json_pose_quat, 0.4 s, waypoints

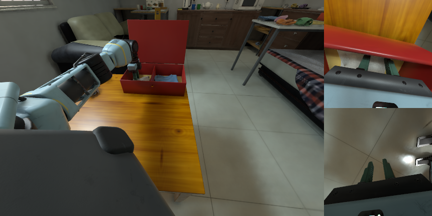R 463 -204 427, 0 1 -100, -100 1 0, 27. L 589 709 561, 3 3 -100, 72 70 4, 38. Base. Head 50 45. Camera 279 62 957, 46 54 -71, 77 -64 0
{"right": {"position": [0.463, -0.204, 0.427], "rotation": [0.004, -0.703, 0.711, 0.004], "gripper": 0.027}, "left": {"position": [0.589, 0.709, 0.561], "rotation": [0.008, 0.390, 0.921, 0.017], "gripper": 0.038}, "base": [0.000, 0.000, 0.000], "head": [0.872, 0.785]}

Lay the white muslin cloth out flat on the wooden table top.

{"right": {"position": [0.463, -0.203, 0.427], "rotation": [0.003, -0.703, 0.711, 0.005]}, "left": {"position": [0.588, 0.709, 0.557], "rotation": [0.004, 0.390, 0.921, 0.018], "gripper": 0.028}}
